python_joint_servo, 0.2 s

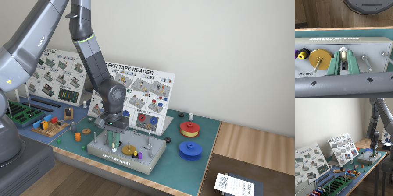R joints 27 51 109 0 20 149, 366 -229 819, -1 0 -100, -8 100 0, 14. Torso joints 510. Base. Camera -280 -650 1389, 82 37 -43, 42 -91 4
arm.servo_j([0.468, 0.894, 1.908, -0.008, 0.345, 2.600])
arm.gripper.move(0.014)
torso.move(0.510)
base.move(0.000, 0.000, 0.000)

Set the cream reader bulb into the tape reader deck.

arm.servo_j([0.472, 0.895, 1.903, 0.022, 0.348, 2.863])
arm.gripper.move(0.009)
